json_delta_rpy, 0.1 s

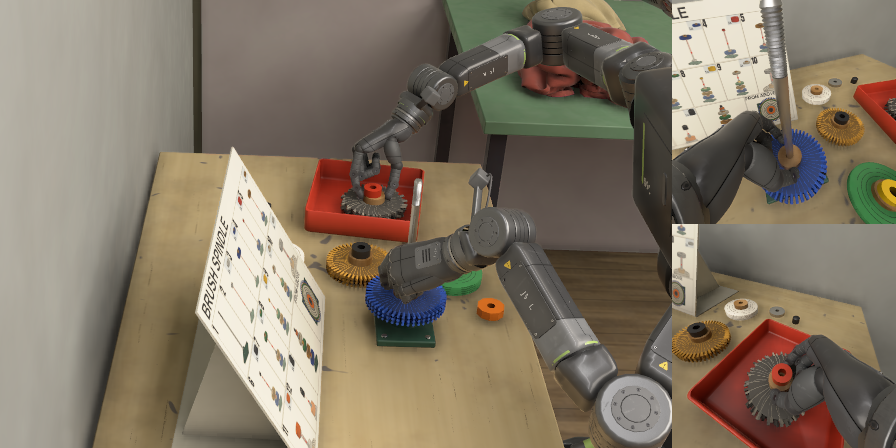R 512 -277 38, 0 50 -86, 100 0 0, 21, tips 15 22 124, 15 71 125, 6 45 62, -10 43 56, -22 42 51. L 491 79 81, 0 -50 -87, -100 0 0, 27, tips 16 -18 124, 15 -76 125, 6 -45 63, -10 -42 57, -22 -41 51. Base. Camera 724 1479 1027, -7 -85 -51, -100 5 6

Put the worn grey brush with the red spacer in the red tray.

{"right": {"grip": 0.06}, "left": {"position": {"x": -0.2, "y": 14.4, "z": 5.1}, "grip": 0.34, "thumb": {"thumb_x": 0.0, "thumb_y": 5.5, "thumb_z": 0.0}, "index": {"index_x": 0.0, "index_y": -4.7, "index_z": 0.0}, "middle": {"middle_x": 0.0, "middle_y": 1.4, "middle_z": 1.9}, "ring": {"ring_x": 0.0, "ring_y": 1.1, "ring_z": 0.7}, "little": {"little_x": 0.9, "little_y": 2.3, "little_z": 1.7}}}
